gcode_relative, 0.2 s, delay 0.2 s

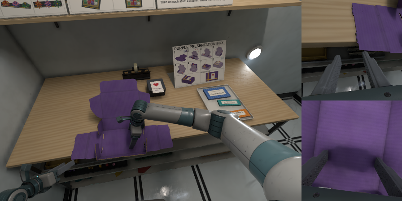R 514 82 817, -1 26 -97, 100 6 0, 105. L 396 411 793, 66 -23 -72, 5 -94 34, 48. Base. Camera 128 -4 1577, 65 -5 -76, -7 -100 0

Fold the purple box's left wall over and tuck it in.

T1 G91 G1 X0.6 Y0.1 Z-0.1 A0.0 B0.0 C0.0 S105.0
T2 G91 G1 X1.7 Y-3.7 Z30.8 A-2.2 B2.0 C-0.9 S48.3
